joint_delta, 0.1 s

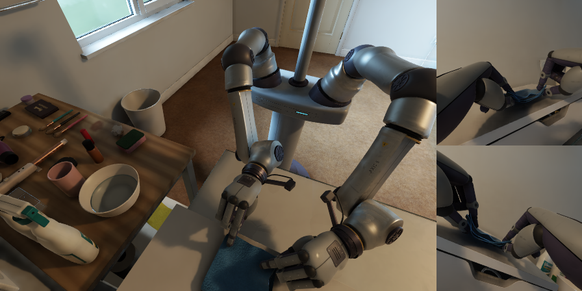R joints -20 78 73 -159 64 154, 774 97 871, 81 5 -58, 58 -6 81, 0, tips 14 39 137, 23 54 138, 6 32 81, -11 28 71. L joints 13 63 79 -58 -53 42, 779 194 865, 51 -66 -56, -72 3 -69, 0, tips 12 -43 137, 23 -56 138, 6 -33 82, -11 -28 74. Camera 924 191 1358, -56 -40 -73, -54 84 -5

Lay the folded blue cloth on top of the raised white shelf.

R500500500500500499500t506532486i497469482m500500499r500500501 L500500500499500500510t505516500i502480500m500498510r500498510
